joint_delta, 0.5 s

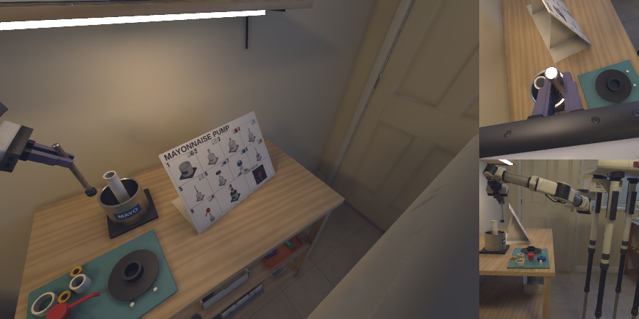R joints -60 104 83 71 33 94 78, 774 86 330, -9 -71 -70, -99 12 1, 13. Torso joints 687. Base. Camera 239 -49 638, 62 -44 -65, -58 -82 0

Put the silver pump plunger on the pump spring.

R623505512380515505489487 B500500500
